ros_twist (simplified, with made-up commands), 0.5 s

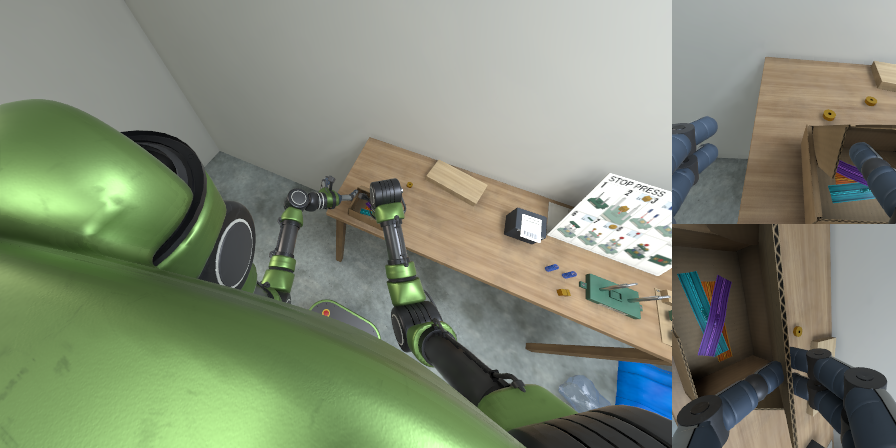R 575 80 198, 74 2 -67, 67 1 74, 0, tips 0 -7 145, 12 7 146, -12 7 147. L 564 264 172, 88 0 -47, 0 -100 0, 103, tips 0 61 146, 12 -59 146, -12 -59 147. Base. Camera 86 31 919, 38 21 -90, 48 -88 0

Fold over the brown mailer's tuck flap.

right_twist: {linear: {x: 0.001, y: 0.001, z: -0.001}, angular: {x: 0.00, y: 0.00, z: 0.00}}
right_gripper: {position: 0.000}
right_thumb: {thumb_x: 0.000, thumb_y: 0.000, thumb_z: 0.000}
right_index: {index_x: 0.000, index_y: 0.000, index_z: 0.000}
right_middle: {middle_x: 0.000, middle_y: 0.000, middle_z: 0.000}
left_twist: {linear: {x: 0.182, y: -0.053, z: -0.059}, angular: {x: -0.02, y: 0.65, z: -0.12}}
left_gripper: {position: 0.104}
left_thumb: {thumb_x: 0.000, thumb_y: 0.000, thumb_z: 0.000}
left_index: {index_x: 0.000, index_y: 0.000, index_z: 0.000}
left_middle: {middle_x: 0.000, middle_y: 0.000, middle_z: 0.000}
cmd_vel: {linear: {x: 0.000, y: 0.000}, angular: {z: 0.000}}
